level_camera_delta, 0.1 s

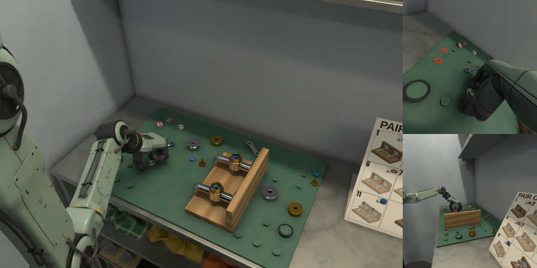R -193 832 791, 0 100 0, 63 0 78, 12, tips 22 34 129, 23 78 131, 8 53 89, -14 49 80. Base. Camera 841, -2 66 75, 100 3 0

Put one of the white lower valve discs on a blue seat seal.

R500500500500500500498t500502500i500498500m500500500r500500500 B500500500
